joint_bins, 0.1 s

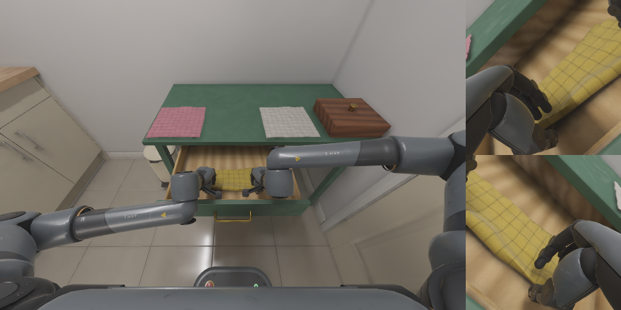R joints 72 65 -89 125 -142 63 -93, 445 -95 729, -1 0 -100, 99 12 -1, 11, tips 17 27 124, 25 65 125, 6 44 75, -13 40 67. L joints 30 60 -69 134 9 -72 78, 447 92 727, 2 -1 -100, -99 16 -2, 24, tips 17 -26 123, 25 -67 125, 6 -67 125, -14 -67 121. Torso joints 532. Base. Head 0 49. Camera 128 0 1284, 66 0 -75, 0 -100 0

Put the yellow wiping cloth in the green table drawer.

129 129 128 128 129 128 127 31 128 128 128 128 129 128 128 128 128 128 128 128 129 128 129 128 129 128 128 65 128 128 128 128 127 128 128 127 128 128 127 128 128 128 128 128 128 128
